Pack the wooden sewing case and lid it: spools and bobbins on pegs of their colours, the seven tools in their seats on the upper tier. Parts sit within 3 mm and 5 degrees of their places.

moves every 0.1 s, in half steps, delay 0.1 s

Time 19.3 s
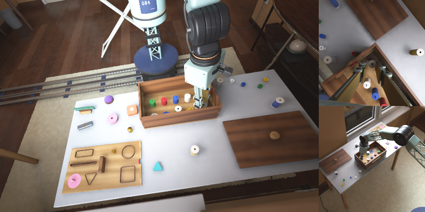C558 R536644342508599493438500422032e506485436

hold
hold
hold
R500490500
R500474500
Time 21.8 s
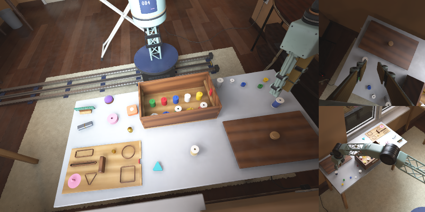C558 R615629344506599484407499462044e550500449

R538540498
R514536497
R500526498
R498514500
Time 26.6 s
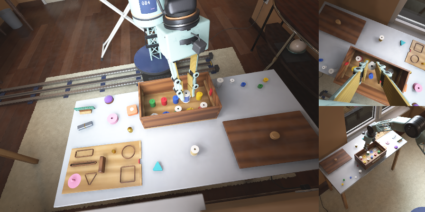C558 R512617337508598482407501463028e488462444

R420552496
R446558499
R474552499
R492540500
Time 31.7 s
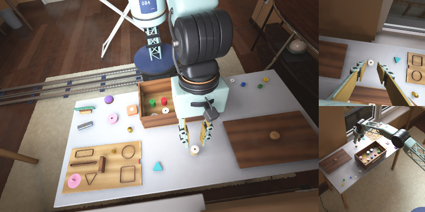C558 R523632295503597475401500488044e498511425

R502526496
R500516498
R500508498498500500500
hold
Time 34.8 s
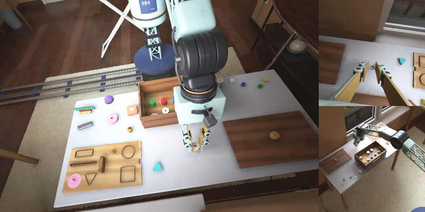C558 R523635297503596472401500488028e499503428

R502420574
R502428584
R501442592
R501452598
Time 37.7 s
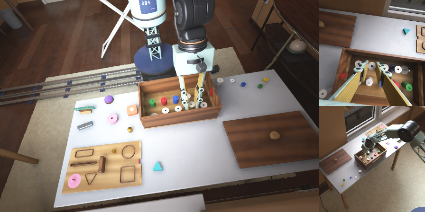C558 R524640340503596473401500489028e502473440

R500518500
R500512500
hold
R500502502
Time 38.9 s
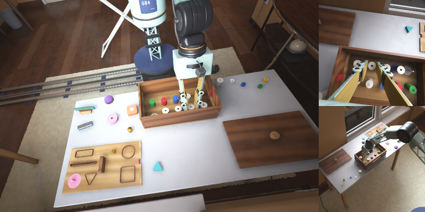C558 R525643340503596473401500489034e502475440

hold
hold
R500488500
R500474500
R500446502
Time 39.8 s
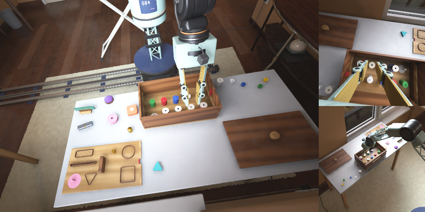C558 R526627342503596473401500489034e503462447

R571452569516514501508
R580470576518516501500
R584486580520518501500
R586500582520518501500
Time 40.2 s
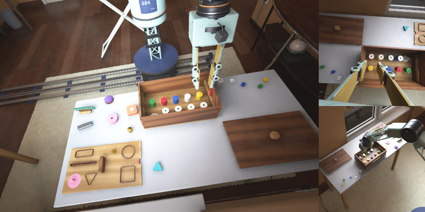C558 R541618356500598482400500499042e513456454

R584514580520518499500
R580530580520516499500
R574546572518514497503
R557560555514510497503
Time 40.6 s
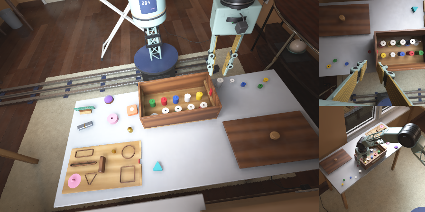C558 R557621372499600494401499511042e524459457

R536566536510506498503
R517556517
R506542508504500498500
R502524500
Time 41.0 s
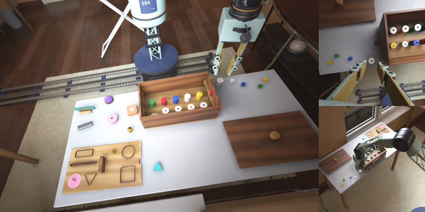C558 R564633378499600499401499515045e528466454

R500516500
hold
hold
R500500500
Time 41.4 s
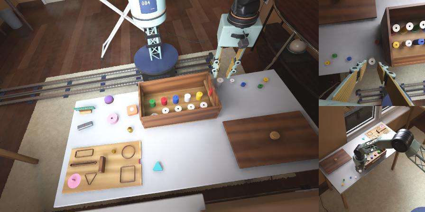C558 R564636378499600500401499515045e528467453

hold
R500502500
R500508500
R500518500
R500530500
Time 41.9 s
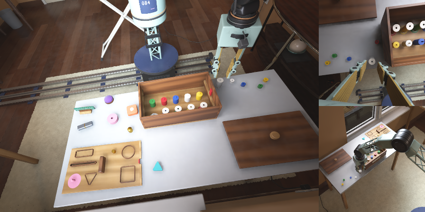C558 R564637378500600500401500515045e528469452

R500536500
R500536500
R500530500
R500520500
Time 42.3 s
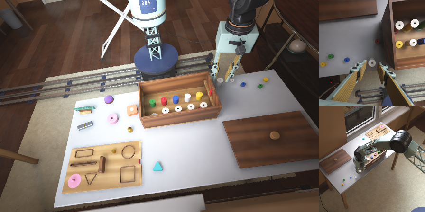C558 R564645378499600500401499515045e529473450

R500510500500500498478
R500504502
R500502502
hold
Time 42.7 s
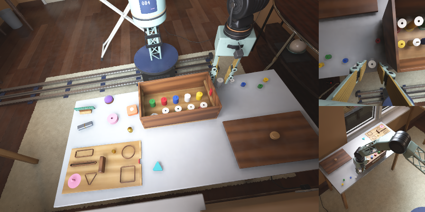C558 R564646378500600500401500515040e529474450

hold
hold
hold
R500500498500500500492
hold
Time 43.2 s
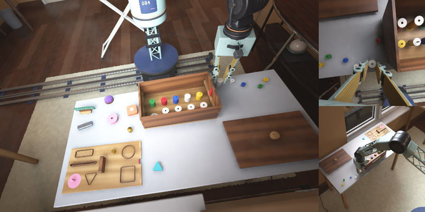C558 R564646378500600500401500515029e529474450

R500500500
hold
R500494500
R500484500
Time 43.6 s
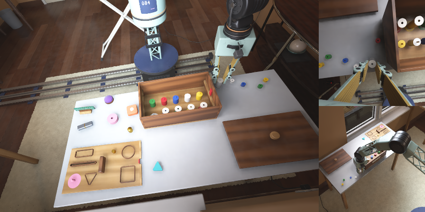C558 R564646378500600500401500515029e529474450

R500464500
R498442500
R492420496
R481404489502502502500
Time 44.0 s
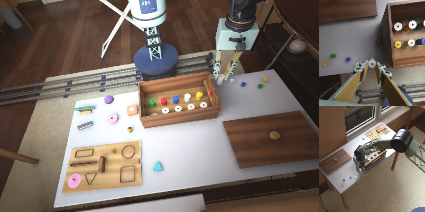C558 R563635378501600499401501515029e527466453

R465402480502506502500
R447410473502508502500
R430426463502510500500
R420438458502512500500
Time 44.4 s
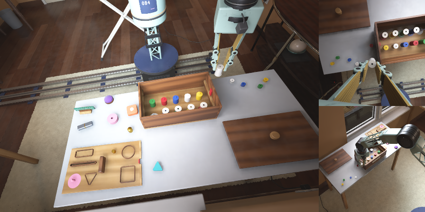C558 R554616373500600500402500519029e519456456

R412454452500516500500
R407468451500518502500
R405480449500520502500
R403490449500522502500
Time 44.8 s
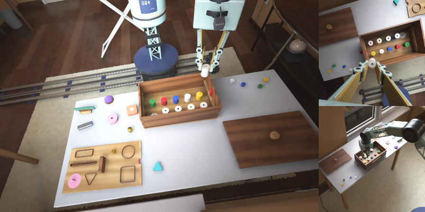C558 R535609363501600501405501531029e506454453

R401500449498524502500
R401506447498522502500
R403512447498522502500
R403518449498522502500
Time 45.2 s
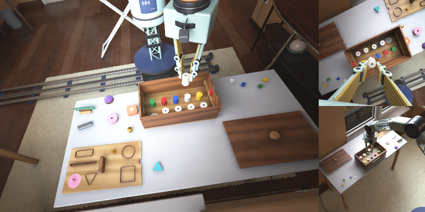C558 R512610351501600501413500548029e494459447

R405528451498520502500
R407534451498518502500
R412544454498516502500
R416552456496514502500
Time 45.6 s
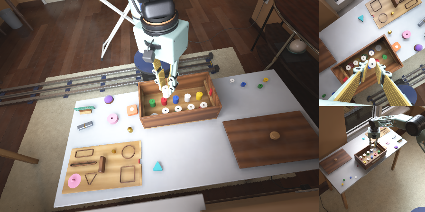C558 R493617341501600502419499559029e483468440

R432560463496510502500
R453562472
R473556483496502502500
R490544495
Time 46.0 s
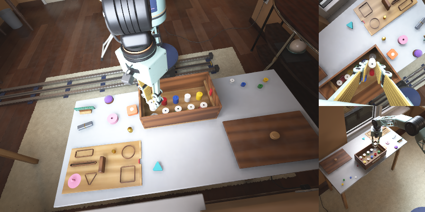C558 R484628336500600501422500562029e477479434

R500528500
R504516500
R502510500500500500500
hold
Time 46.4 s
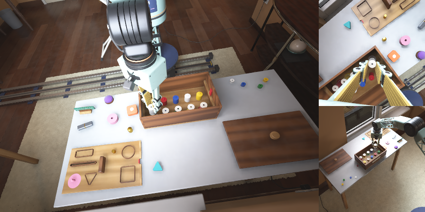C558 R484632336500600500422500562029e477480433

hold
hold
R500502502
R500508502
R500512500
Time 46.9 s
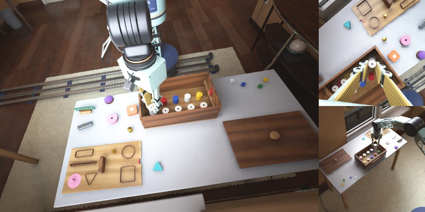C558 R484633336500600500422500562029e477481433

R500514500
R500514500
R500514500
R500518500
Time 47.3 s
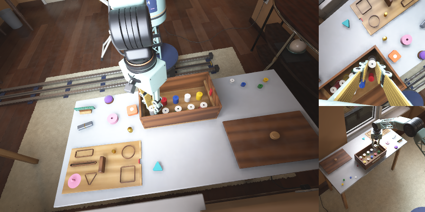C558 R484636336500600500422500562029e477483432

R500522500
R502524500
R502526500
R500522500
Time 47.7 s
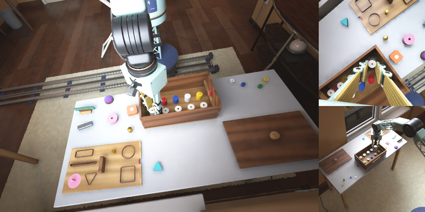C558 R484640336500600500422500562029e478486430

R500518500
R500512500
hold
R500504500
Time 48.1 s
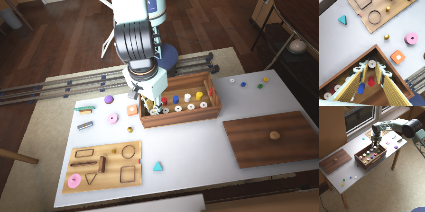C558 R484644336500600500422500562029e478488430

R500500500
hold
hold
R500500500500500500510
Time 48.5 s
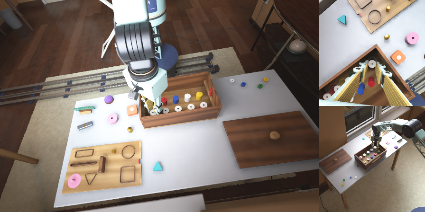C558 R484644336500600500422500562029e478488430

R500500500500500500505
hold
hold
hold
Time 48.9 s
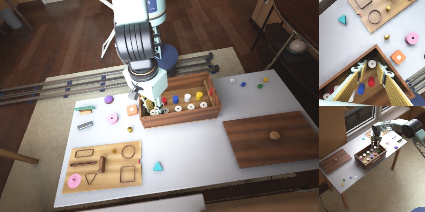C558 R484644336500600500422500562034e478488430

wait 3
R500488500
R500474500
R502454500
R508444504
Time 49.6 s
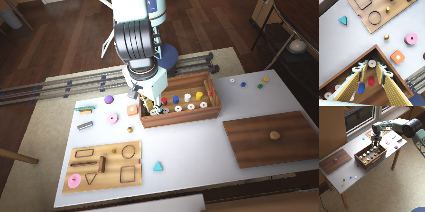C558 R484640336500600500422500562034e478484431

R533442512
R559448521502498500500
R584460530502496500500
R596468533502494500500
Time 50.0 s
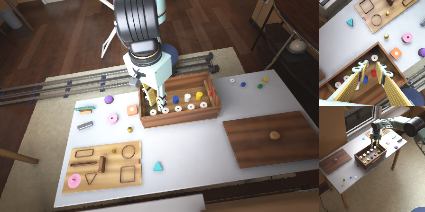C558 R495628340500600500421501561034e484475436

R604474537502492500500
R608480537502492500500
R606484539502492500500
R606488539502492500500
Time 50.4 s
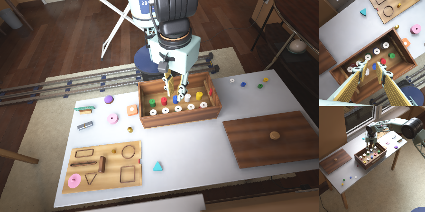C558 R514624347500600500418500557034e497470441

R606492537502492500500
R608494537502492498500
R608494539500490498500
R606498539500490498500
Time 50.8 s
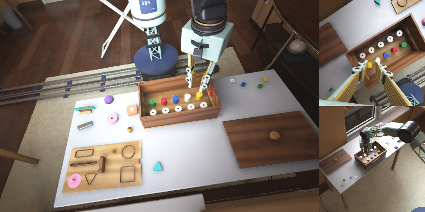C558 R536623354499600500415499553034e510467446

R608502539502490498500
R608508537502492498500
R606512537502492498500
R606514537500492498500
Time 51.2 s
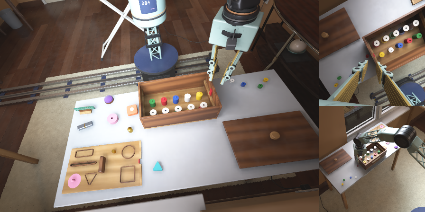C558 R558623362499600500412499547034e524469450

R606520537500492498500
R604526537500492498500
R600538535500494498500
R592548532500496498500
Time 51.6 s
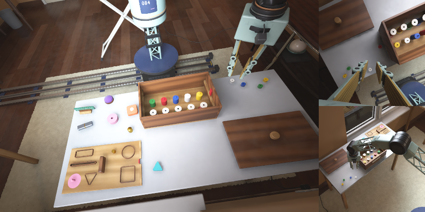C558 R580628370499600500409499542034e537474454

R569558525
R543562518500498496500
R520554507500498496500
R506538502
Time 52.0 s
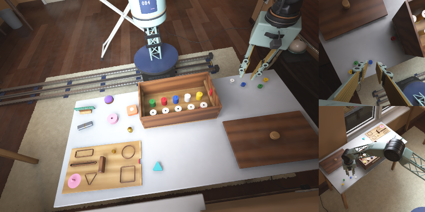C558 R593641375499600500408499540034e545483454

R500522498
R498514500
hold
hold
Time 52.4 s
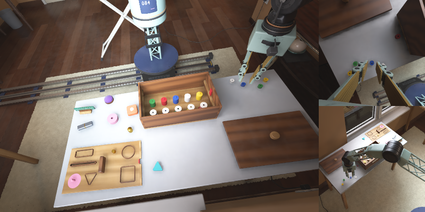C558 R593644375500600500408500540034e545485453

hold
R500512500
R500524500
R500534500
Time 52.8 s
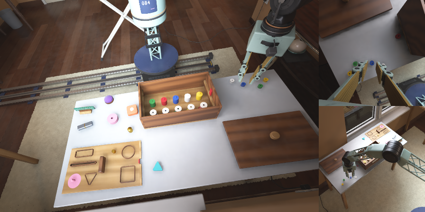C558 R593646375500600500408500540034e546487452

R500532500
R500524500
R500514500500500500480
R500506500
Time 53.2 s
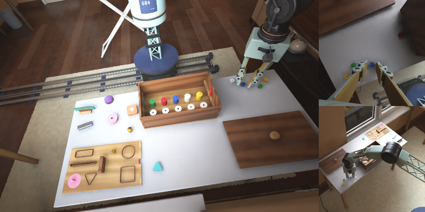C558 R593651375500600500408500540034e546490451

hold
hold
hold
hold
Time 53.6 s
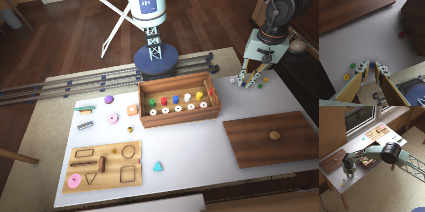C558 R593652375500600500408500540020e546490451

hold
R500500500500500500492
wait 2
R500488500
R498474500
R490446498
R480428495
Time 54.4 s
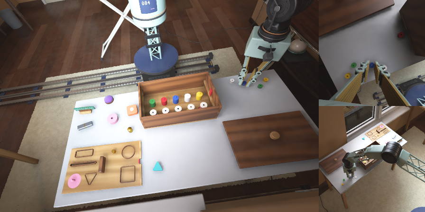C558 R592647374500600500408500540020e545486452

R457412490
R435416485
R413430480
R403442475
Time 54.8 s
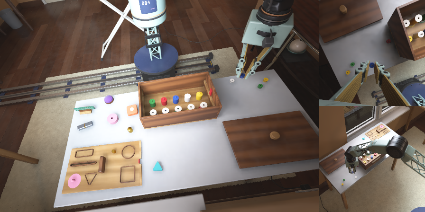C558 R578628371501600499408501540020e536472454

R395458473
R391466473
R389476473
R389484473
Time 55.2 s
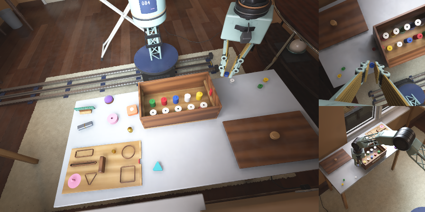C558 R558622366501600500408501540020e521465452

R386494472
R386498472
R387506474
R387512474
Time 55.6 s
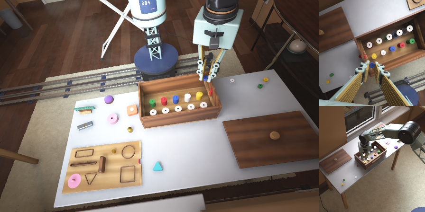C558 R535622361501600500408501540020e507463448

R389522473
R395530473
R413540478
R433546483
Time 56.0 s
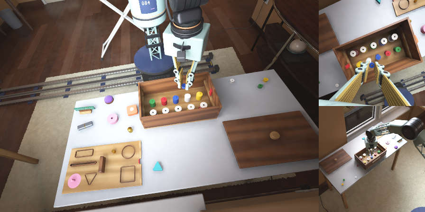C558 R514627355501600501408501540020e495466442

R462546492
R486538497
R500524500
R502514502
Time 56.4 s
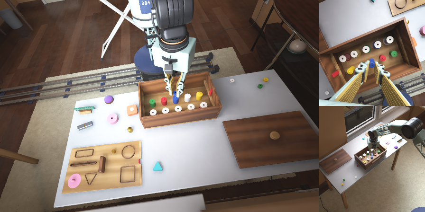C558 R509635354500600500408500540020e493471439

hold
hold
hold
R500506500
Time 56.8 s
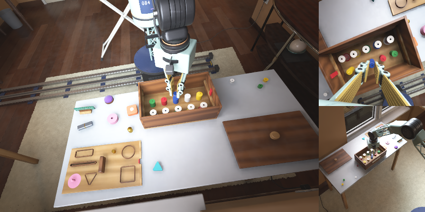C558 R509636354500600500408500540020e493471439

R500510500
R500516500
R500514500
R500516500
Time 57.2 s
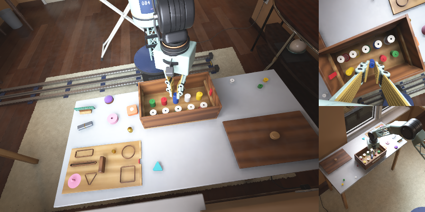C558 R509639354500600500408500540020e493473438

R500516500
R500514500
R500508500
R500504500
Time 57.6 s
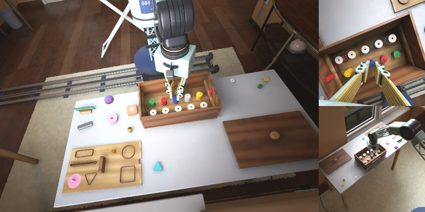C558 R509641354500600500408500540020e493475438

hold
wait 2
R500500500500500500510
R500500500500500500505
hold
